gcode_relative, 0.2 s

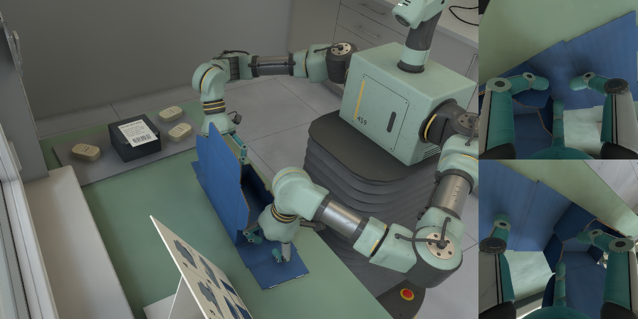R 478 -162 57, 7 49 -87, 12 86 50, 97, tips 0 -87 145, 34 21 141, -35 25 141. L 503 101 16, -2 -25 -97, 9 96 -25, 37, tips 0 27 133, 23 -12 132, -24 -14 133. Base. Camera 955 638 839, -43 -65 -63, -85 52 4

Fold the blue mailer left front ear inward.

T1 G91 G1 X0.0 Y0.0 Z0.0 A0.0 B0.0 C0.0 S86.9
T1 M100 (thumb) 0.0 2.6 1.1
T2 G91 G1 X-5.0 Y-22.7 Z-2.7 A4.5 B-0.3 C0.1 S38.1
